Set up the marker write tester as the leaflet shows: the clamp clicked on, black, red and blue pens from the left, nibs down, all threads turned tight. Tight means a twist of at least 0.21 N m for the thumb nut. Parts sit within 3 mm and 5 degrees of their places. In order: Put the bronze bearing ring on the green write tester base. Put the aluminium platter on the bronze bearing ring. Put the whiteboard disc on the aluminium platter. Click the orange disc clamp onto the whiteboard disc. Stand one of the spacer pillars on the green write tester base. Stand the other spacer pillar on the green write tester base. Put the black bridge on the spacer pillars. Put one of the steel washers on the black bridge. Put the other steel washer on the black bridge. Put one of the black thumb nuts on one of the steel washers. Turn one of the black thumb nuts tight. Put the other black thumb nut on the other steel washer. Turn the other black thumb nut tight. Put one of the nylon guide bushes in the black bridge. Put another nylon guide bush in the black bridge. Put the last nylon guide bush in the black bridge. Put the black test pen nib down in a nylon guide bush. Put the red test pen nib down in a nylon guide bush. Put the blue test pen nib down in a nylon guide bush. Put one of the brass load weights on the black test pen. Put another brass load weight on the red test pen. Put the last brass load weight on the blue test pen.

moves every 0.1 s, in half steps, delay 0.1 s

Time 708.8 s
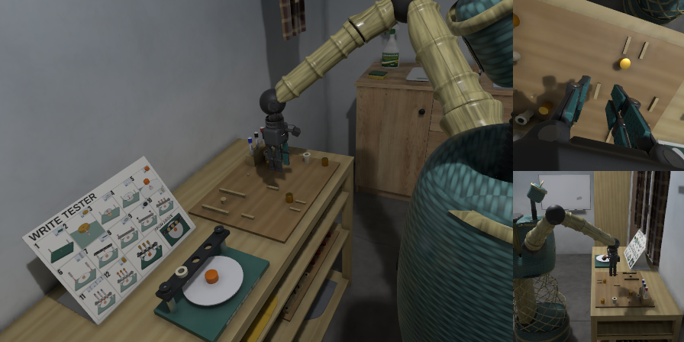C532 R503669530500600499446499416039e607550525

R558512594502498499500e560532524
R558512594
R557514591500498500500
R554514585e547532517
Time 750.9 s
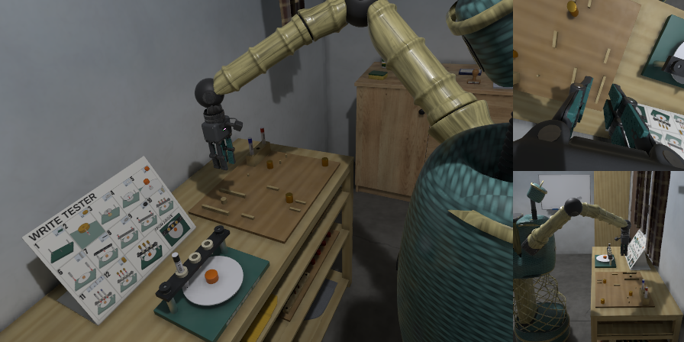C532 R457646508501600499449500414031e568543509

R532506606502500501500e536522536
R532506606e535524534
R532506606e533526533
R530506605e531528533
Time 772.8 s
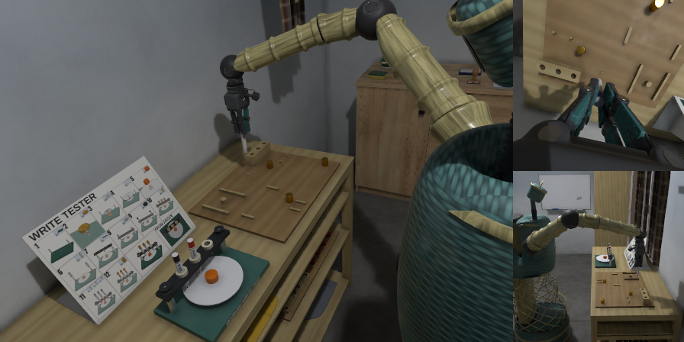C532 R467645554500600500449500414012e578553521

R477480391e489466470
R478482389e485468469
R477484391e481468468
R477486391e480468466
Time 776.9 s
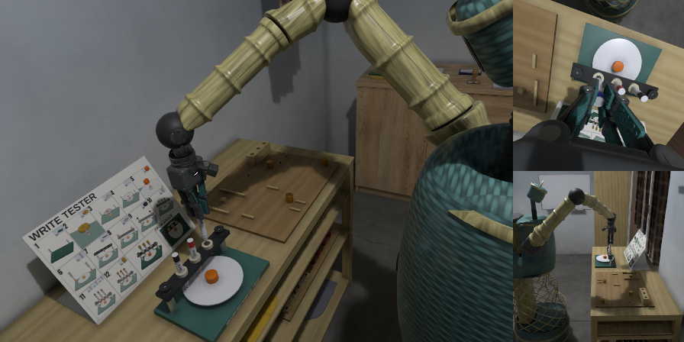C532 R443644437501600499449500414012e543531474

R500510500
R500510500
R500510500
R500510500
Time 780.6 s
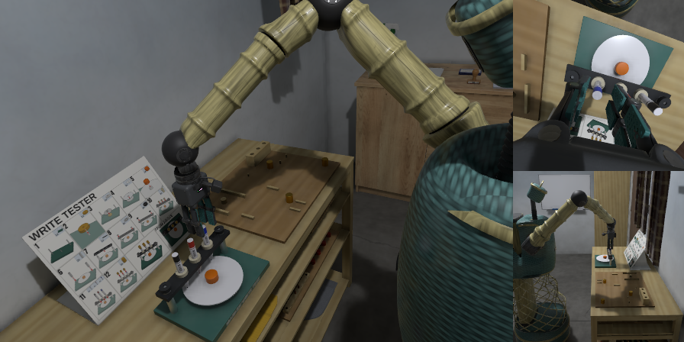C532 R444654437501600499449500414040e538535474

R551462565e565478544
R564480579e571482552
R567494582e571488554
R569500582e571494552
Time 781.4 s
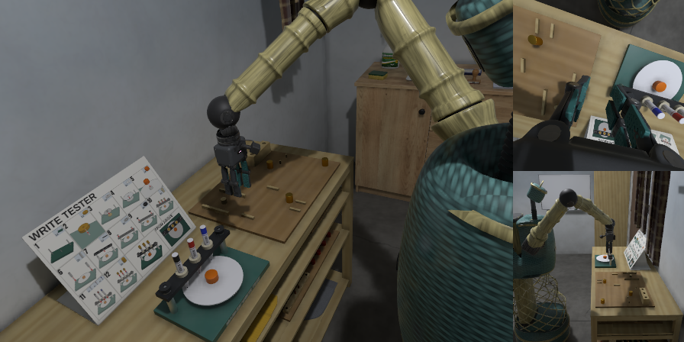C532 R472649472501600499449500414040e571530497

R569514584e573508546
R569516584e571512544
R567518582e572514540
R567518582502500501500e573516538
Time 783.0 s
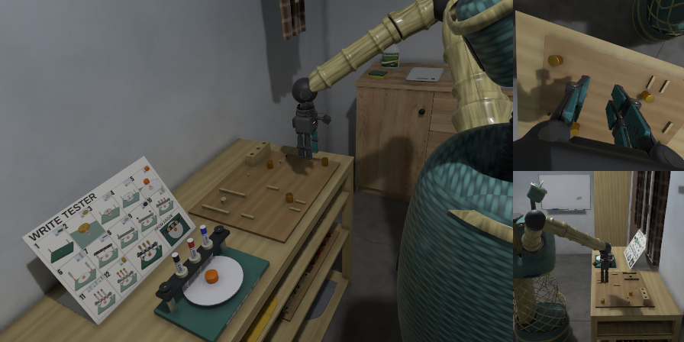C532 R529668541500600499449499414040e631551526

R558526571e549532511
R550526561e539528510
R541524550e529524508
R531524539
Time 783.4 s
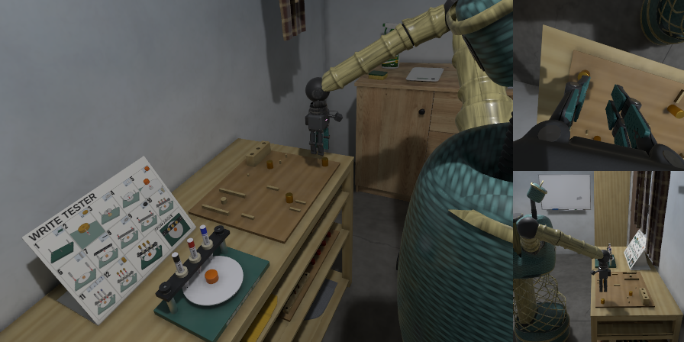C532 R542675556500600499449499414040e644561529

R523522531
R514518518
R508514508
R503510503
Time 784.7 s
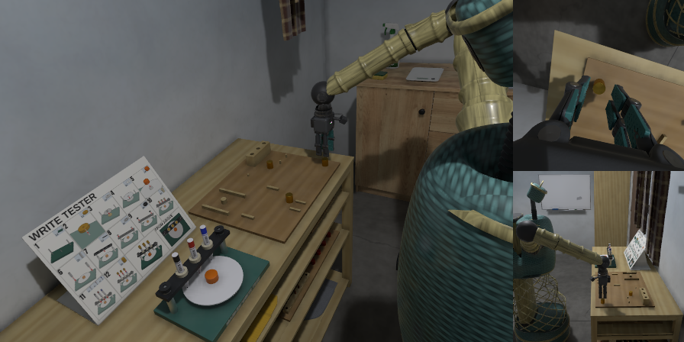C532 R545680561500600500448500414040e645563530

R499526498e496514509
R499534498e495518511
R500536500
R498532499
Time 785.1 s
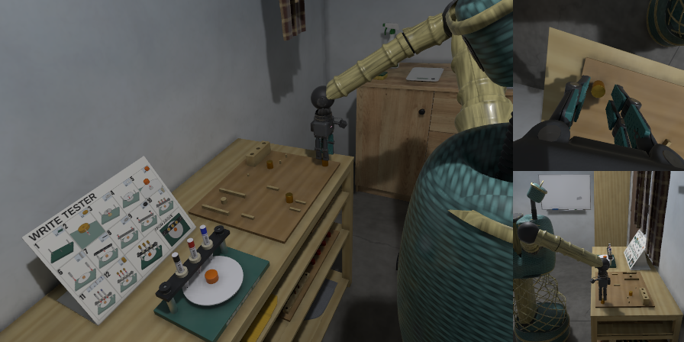C532 R545685561500600500448500414040e644566532

R499524498
R501518498
R500510500
R498504499
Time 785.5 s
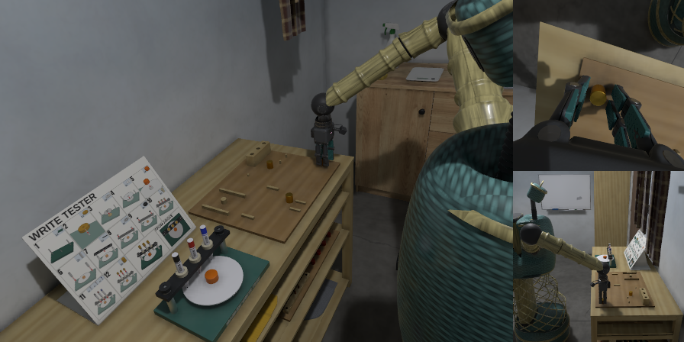C532 R545691561500600500448500414040e641567533

hold
R501500498
hold
hold
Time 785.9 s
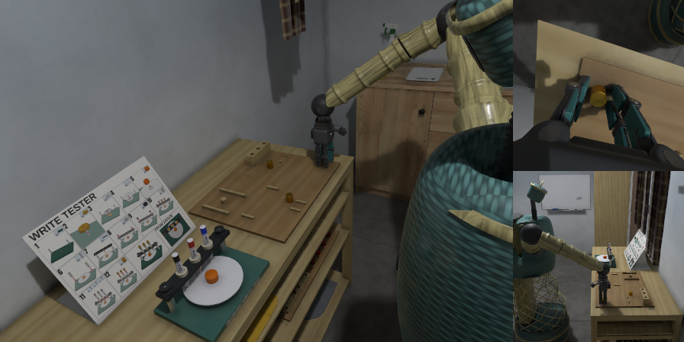C532 R545692561500600500448500414040e641567533

R500498500500500500460
hold
hold
hold
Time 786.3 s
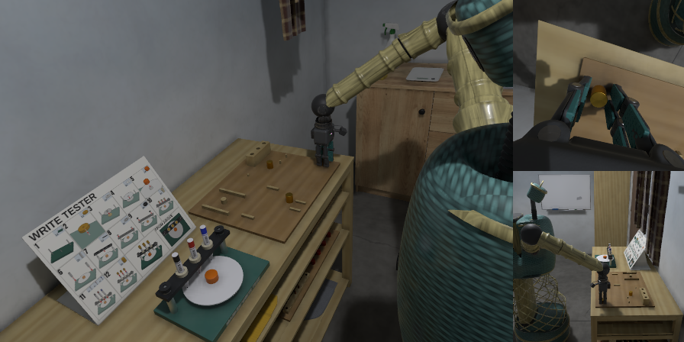C532 R545692561500600500448500414023e641567533

R499498498
R499492498
R499480498e511498497
R494464492e512490493
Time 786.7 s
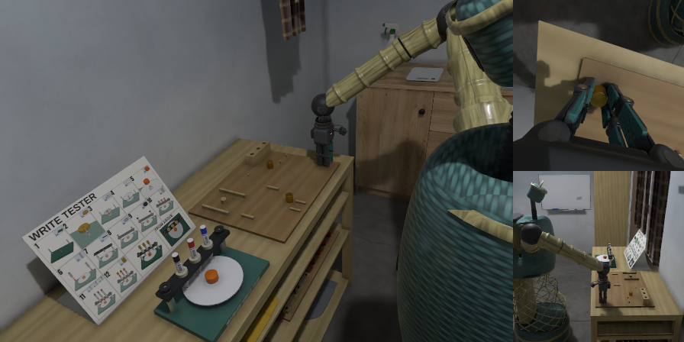C532 R545691561500600500448500414023e641567533

R486452482e507478487
R471444461e490468485
R455444443500500500500e473462485
R444450429e461456484
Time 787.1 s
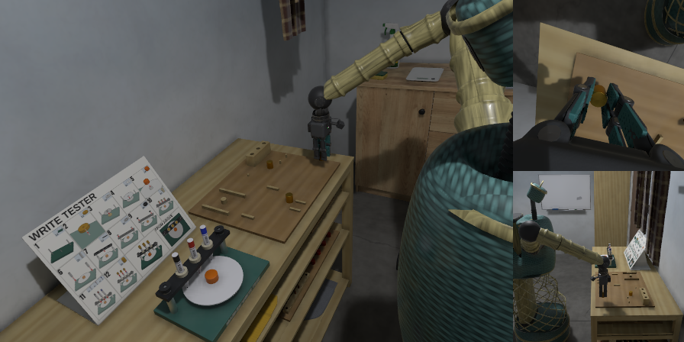C532 R539679554500600500448500414023e640561530

R438456422e452458485
R436462419e448460484
R435464417e444462483
R433468416e441464482
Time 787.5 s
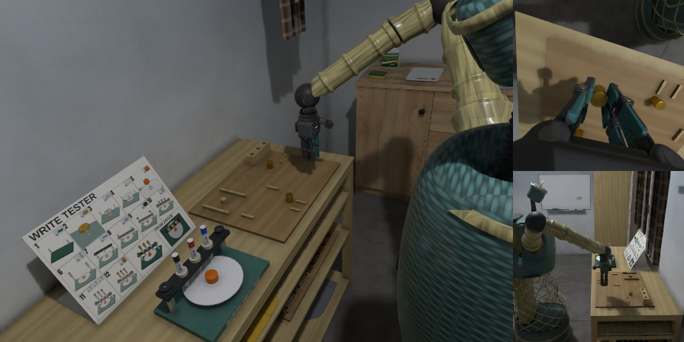C532 R528672539500600501448501414023e632553527

R433468416e437464479
R434470414e435466479
R434470414e434466476
R435474417e432468474
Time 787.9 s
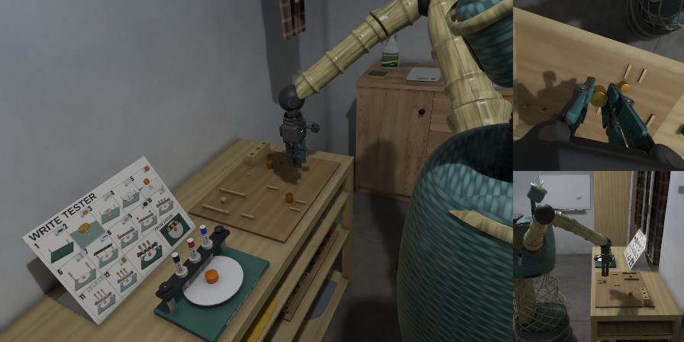C532 R514665521500600501448501414023e617545522

R433474416e431470472
R432474414e431472470
R432474414e430474467
R434476414e431478465
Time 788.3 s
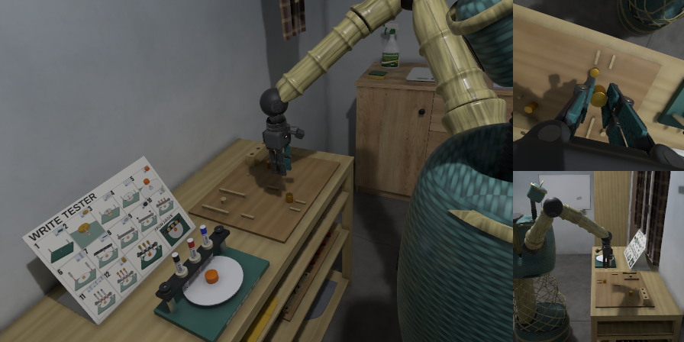C532 R498659500500600501448501414023e597536513

R433476416e431480463
R433476416e432482461
R432476414e432482459
R434478414498498501500e431486457
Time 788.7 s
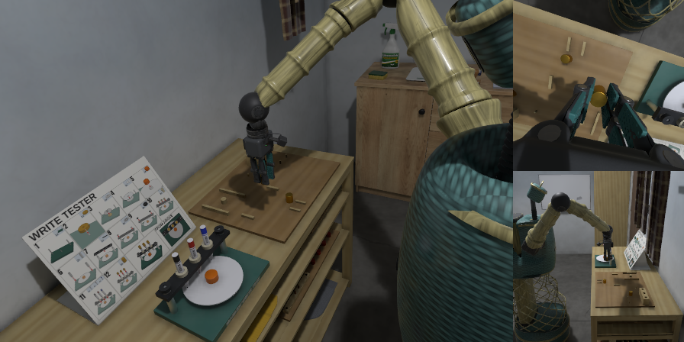C532 R485655485501600501448501414023e586533507

R433480416e433488456
R433480416e433490456
R434480414e432492453
R434480414e434494452
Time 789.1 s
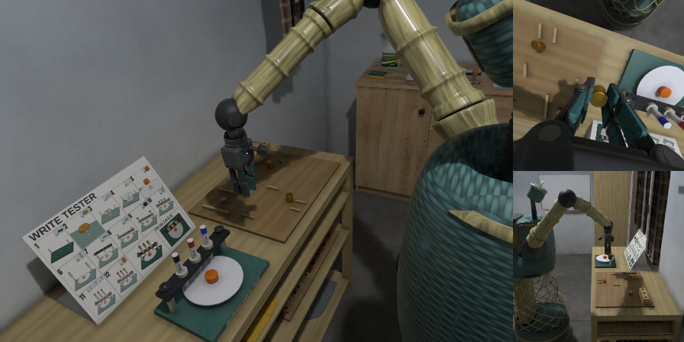C532 R469650464501600500449500414023e567529494

R432482414e435498450
R431484416e435502448
R433484416e438504446
R436484415e438506444
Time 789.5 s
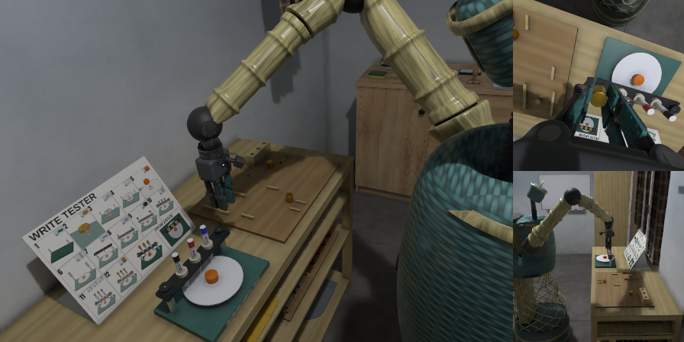C532 R456647448500600500449500414023e556529485

R434486414e438508444
R435488417e440510445
R438492422e444514446
R446494430e451514450
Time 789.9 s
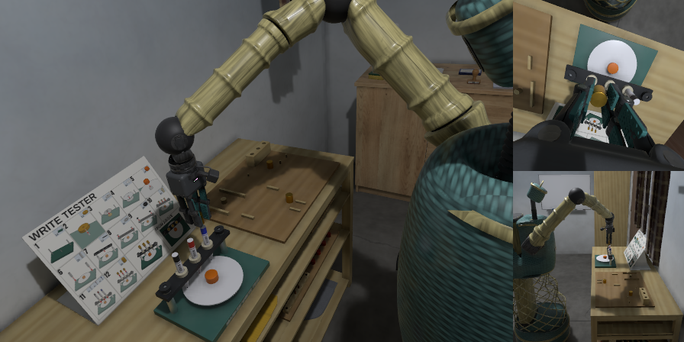C532 R441644428501600500449501414023e539532469

R452496438e458514456
R462498449e465512466
R469502459
R477502471
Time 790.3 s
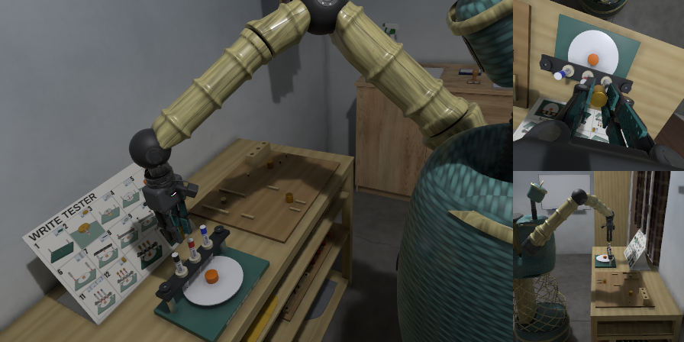C532 R432644417500600500449501414023e532534462

R483502479
R491504487
R495504495
hold
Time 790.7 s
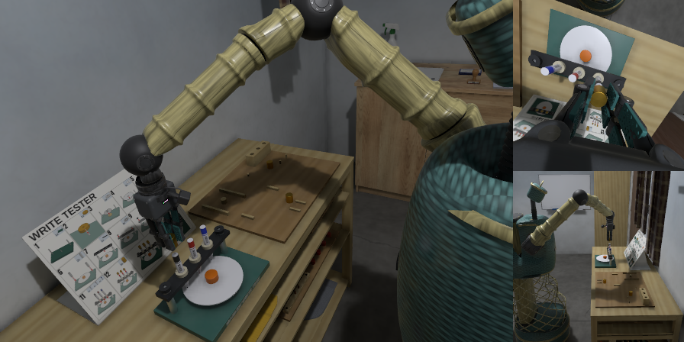C532 R429645413500600500449500414023e528536458

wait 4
R502500501
hold
hold
hold
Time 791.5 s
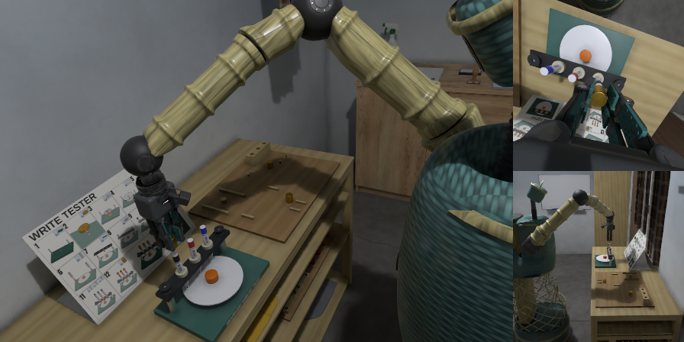C532 R429645413500600500449500414023e528536458

R498502499
R498506499
R498508499
R498510499
R500510500
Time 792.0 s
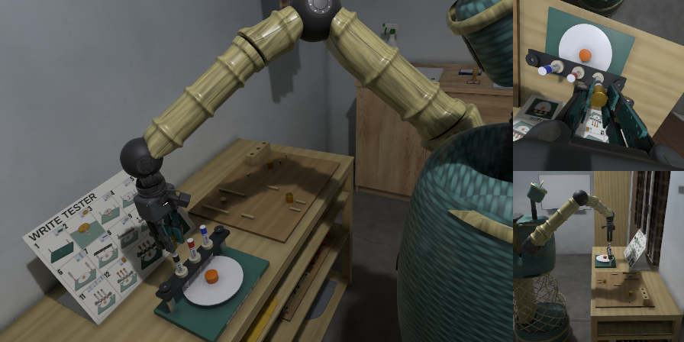C532 R429646413500600500449500414023e527536458

R500510500
R500510500
R500510500
R500510500
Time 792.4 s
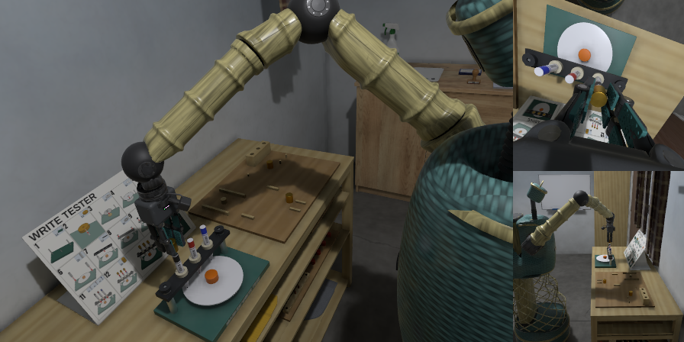C532 R429649413500600500449500414023e526537458

R500510500
R500510500
R500510500
R501510498e496508507
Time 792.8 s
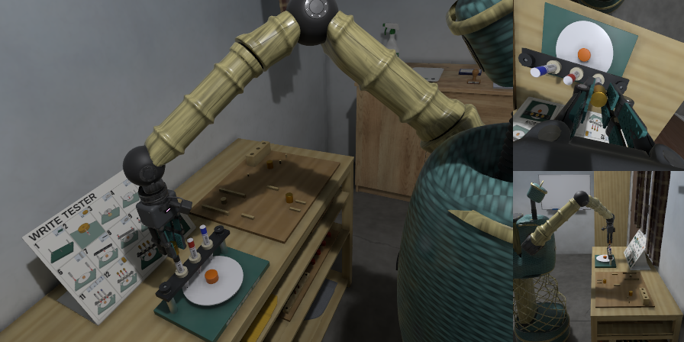C532 R429652413500600500449500414023e525538458

R502510499e496508507
R502510501
R501510502
R499510502
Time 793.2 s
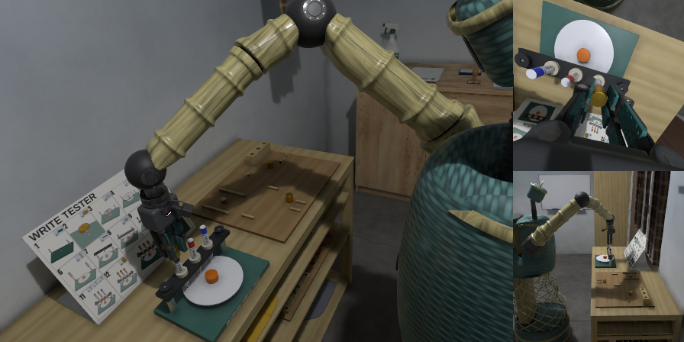C532 R429654413500600500449500414023e525539458

R501510502
R502508501
R502504499
R501504498
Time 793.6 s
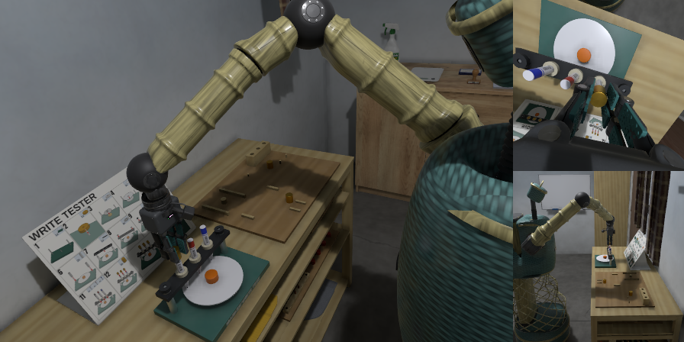C532 R429656414500600500449500414023e524540459

hold
hold
R501500498500500500517
hold
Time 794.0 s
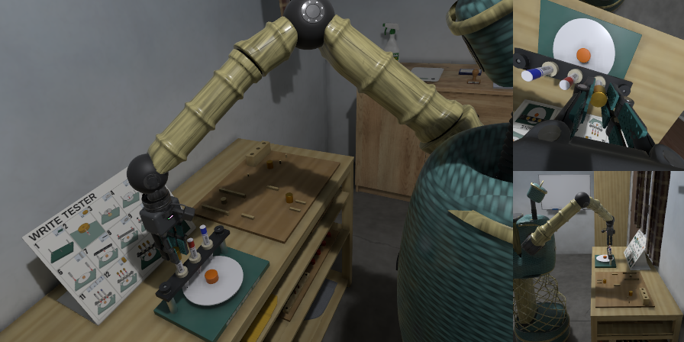C532 R429656414500600500449500414025e524540458

hold
hold
hold
R500494500
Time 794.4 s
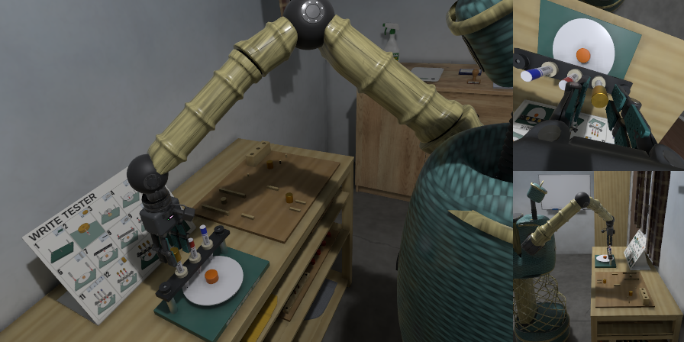C532 R429656413500600500449500414040e524540458

R500484500
R502468501
R503454503
R519452524
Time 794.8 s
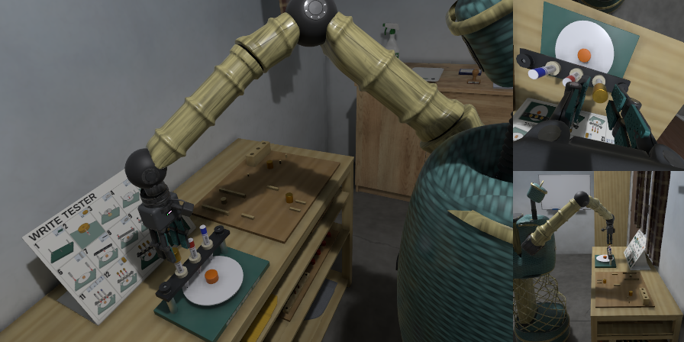C532 R429651414500600500449500414040e525539458

R539458549e548474544
R556474571500498500500e558476561
R564490581e562478562
R566504581500498500500e563482560
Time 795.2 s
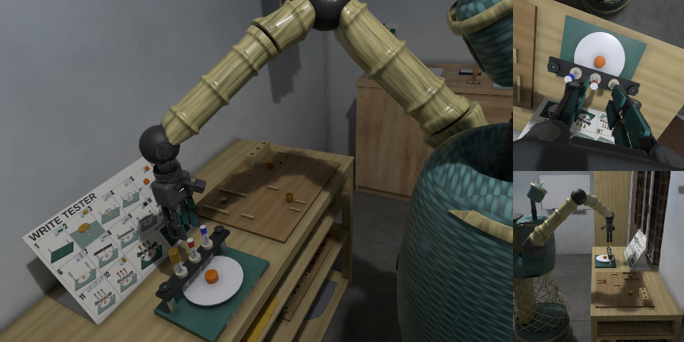C532 R440644428499600500450500414040e539532469

R566512579e559488559
R567518582501498498500e559492559
R566520581501496498500e558498556
R566522581e558500555
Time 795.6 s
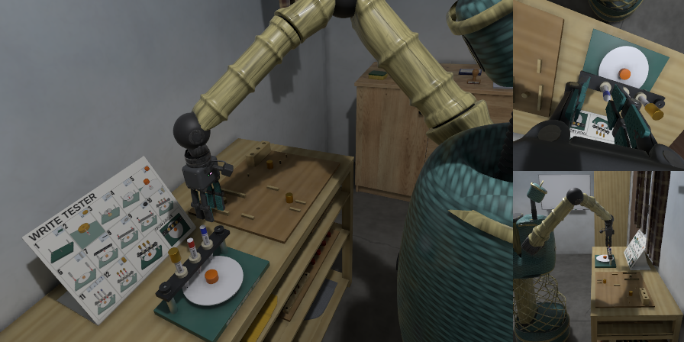C532 R454648445499600500451499413040e552530482

R564524579501498498500e558502555
R564526579e557504552
R564530579501498498500e557506550
R564530579502496501500e558508548
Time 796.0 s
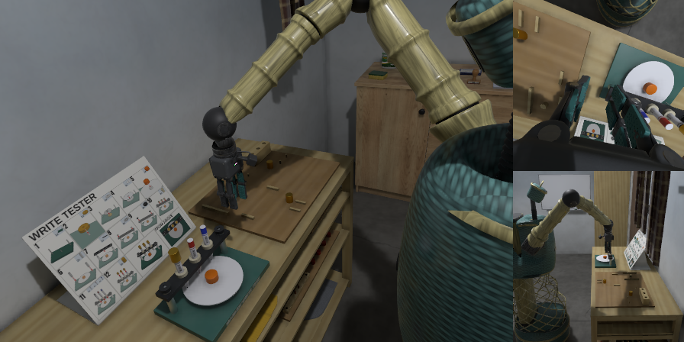C532 R469654462500600499453499412040e565531494

R565530577e558510548
R565530577501498498500e558514546
R564534579501498498500e559518544
R562536578e557520544
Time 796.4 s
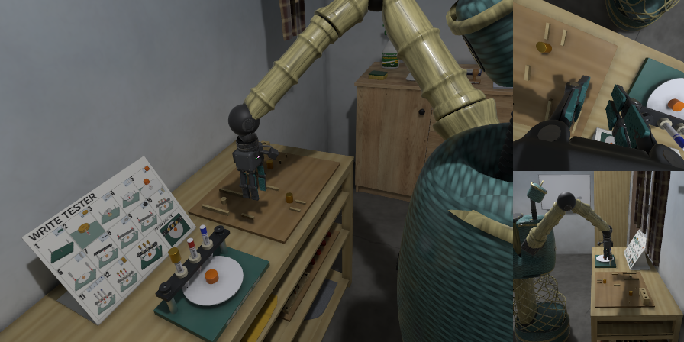C532 R481660477500600500454499411040e574533503

R563536576501498498500e557520542
R561536574502496499500e556520539
R558536571
R552534563
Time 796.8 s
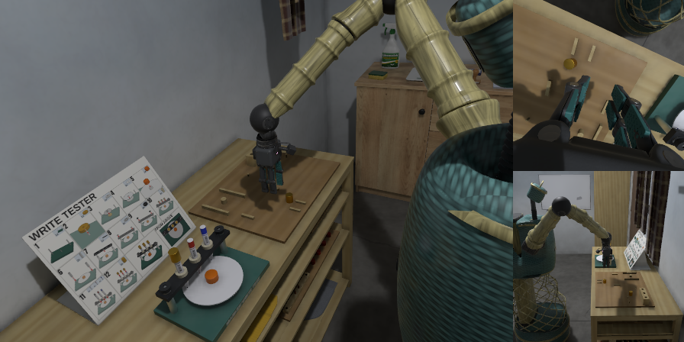C532 R496669496500600500456500410040e590539514

R542534552500498500500
R533532540e527522524
R525530531e516518519
R517526521e504512509
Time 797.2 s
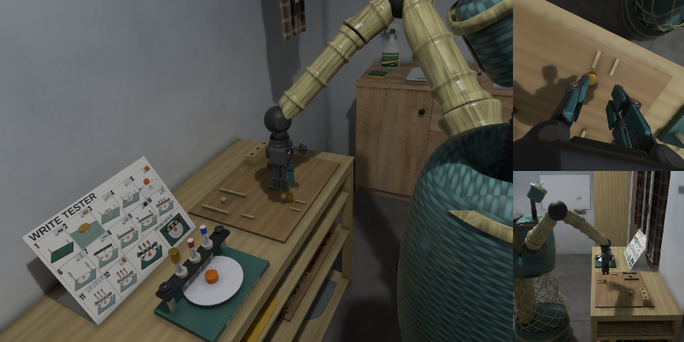C532 R503675504499600499457499410040e596543519

R510522511e498508506
R503514503e495506503
R502508501e494502500
Re496500499
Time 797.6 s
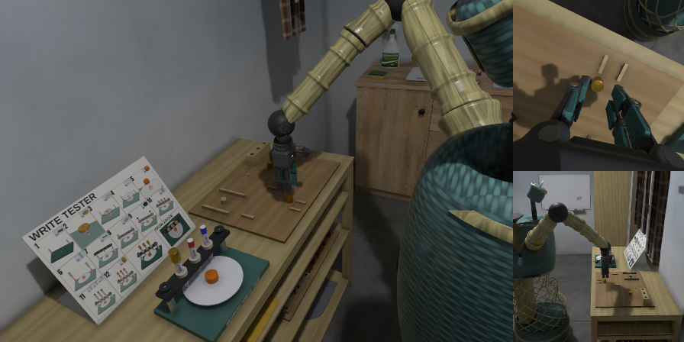C532 R505680507500600500457499410040e596545521

hold
hold
R500506500
R502514501
R504524501
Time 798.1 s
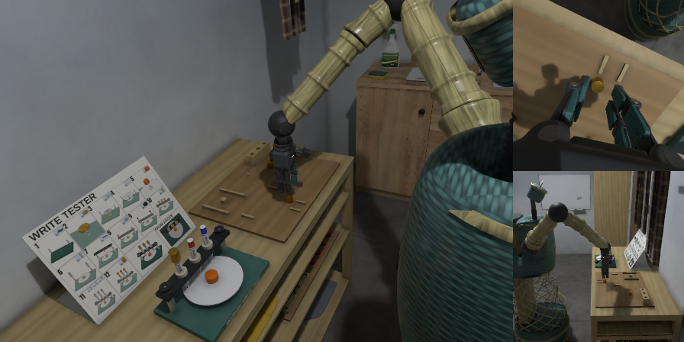C532 R505680507500600500457500410040e596545521

R504532501e484514506
R502536501e481516508
R500532500e480514505
R499526498e482510504
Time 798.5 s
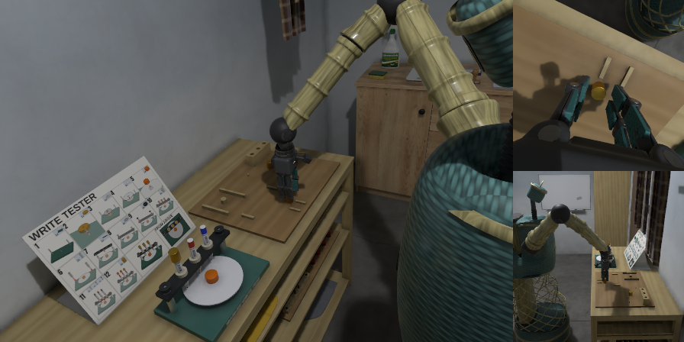C532 R506688507500600500457500410040e592548522

R501518498e489508503
R501510498e493506502
R500506500e496504501
Re498502499
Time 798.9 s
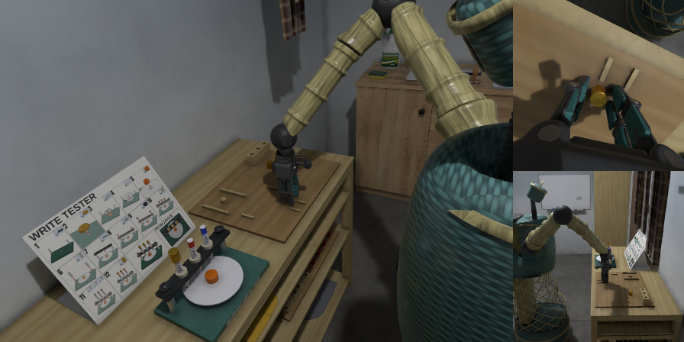C532 R506691507500600500457500410040e590549522

hold
hold
hold
R501500498500500500460
hold
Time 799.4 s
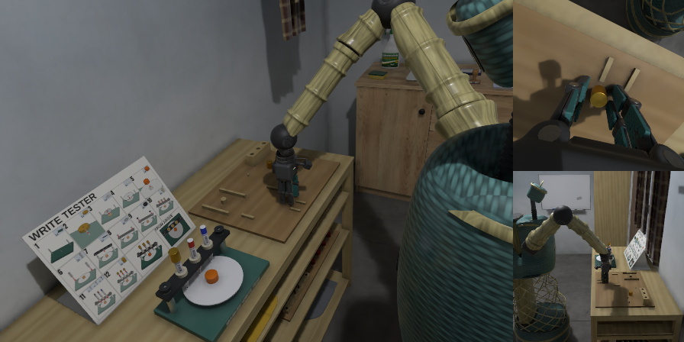C532 R506691507500600500457500410040e590549522

hold
hold
hold
hold
R500494500
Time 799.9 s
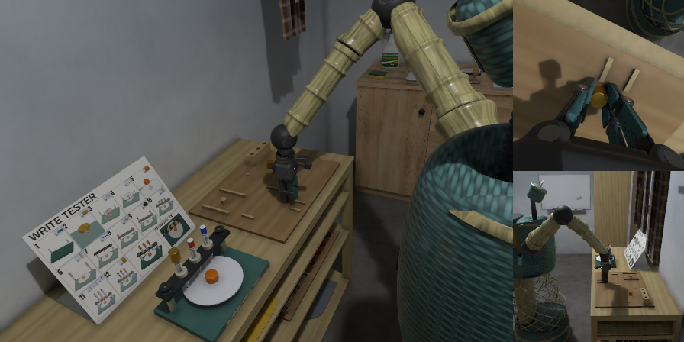C532 R506691507500600500457499410023e590549522

R500488500
R499474498
R494458492e517484492
R484444481e512478487
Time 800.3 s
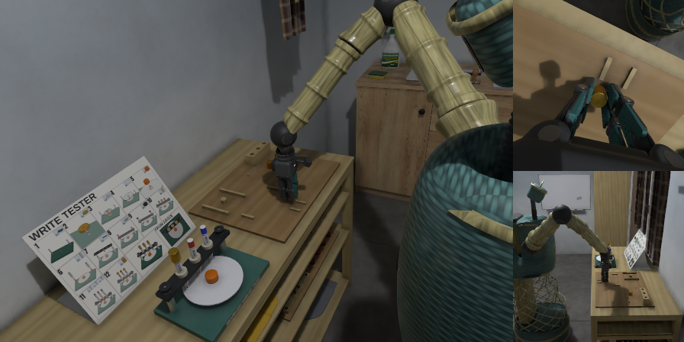C532 R505686507499600500457499410023e592547521

R472436466e499474479
R459436450e482470473
R448440437e465470466
R442446431e456472464
